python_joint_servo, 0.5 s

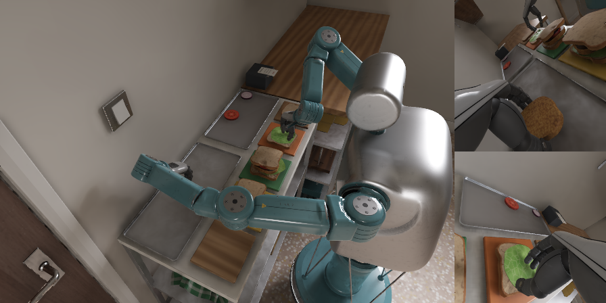R joints 134 23 -112 137 -91 101 -24, 401 -159 65, 2 -3 -100, 65 -76 4, 30, tips 15 24 124, 21 69 125, 4 70 126. L joints 102 25 -77 32 116 -91 -83, 650 238 55, 0 0 -100, 2 100 0, 70, tips 15 -3 124, 21 -88 125, 4 -87 125. Torso joints 195. Base. Camera 199 718 864, 34 -62 -71, -90 -44 -4
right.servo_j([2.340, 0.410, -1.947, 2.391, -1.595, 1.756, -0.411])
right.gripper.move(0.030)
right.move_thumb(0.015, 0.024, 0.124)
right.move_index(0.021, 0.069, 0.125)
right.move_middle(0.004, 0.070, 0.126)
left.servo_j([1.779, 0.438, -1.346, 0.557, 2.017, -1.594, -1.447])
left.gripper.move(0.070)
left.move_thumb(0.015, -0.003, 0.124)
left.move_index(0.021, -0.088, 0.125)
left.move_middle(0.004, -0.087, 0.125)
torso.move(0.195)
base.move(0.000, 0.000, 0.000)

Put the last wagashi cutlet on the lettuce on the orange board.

right.gripper.move(0.031)
right.move_index(0.021, 0.070, 0.125)
left.servo_j([1.778, 0.466, -1.339, 0.639, 2.019, -1.578, -1.394])
left.gripper.move(0.055)
left.move_thumb(0.015, -0.008, 0.125)
left.move_index(0.021, -0.085, 0.125)
left.move_middle(0.004, -0.085, 0.125)
